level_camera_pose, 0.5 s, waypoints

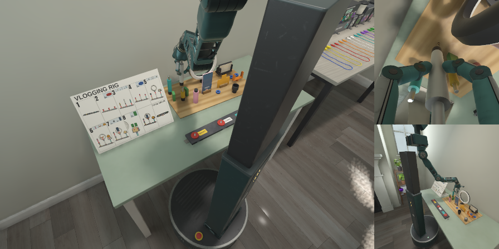R -34 698 1025, -1 100 0, 58 1 -81, 19, tips 0 -17 151, 16 9 151, -15 9 151. Base. Camera 846, 0 76 65, 100 0 0
R491675506499600500558501419019t500500500i500500500m500500500 B500500500

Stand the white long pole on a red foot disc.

R492661497490599495566503425004t500523487i471483479m528484479
